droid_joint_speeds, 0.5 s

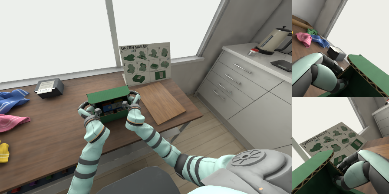R joints 20 4 -27 111 -33 -71 154, 559 -108 892, 90 38 -21, 39 -92 1, 0, tips 13 33 103, 18 46 104, 4 46 105. L joints 19 -1 -27 110 -38 -71 153, 554 96 892, 91 -36 -21, -36 -93 0, 1, tips 13 -33 103, 17 -47 105, 4 -47 106. Torso joints 197. Base. Head -22 39. Camera 163 -32 1315, 60 -29 -75, -36 -93 7

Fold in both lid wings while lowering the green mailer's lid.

[-0.07, 0.02, -0.05, 0.01, -0.02, -0.02, 0.04, 1.00, 0.000, 0.000, 0.000, 0.000, 0.000, 0.000, 0.000, 0.000, 0.000, -0.08, 0.01, -0.04, 0.00, -0.06, 0.02, 0.03, 1.00, 0.000, 0.000, 0.000, 0.000, 0.000, 0.000, 0.000, 0.000, 0.000, 0.000, 0.000, 0.000, 0.000, 0.00, 0.00]
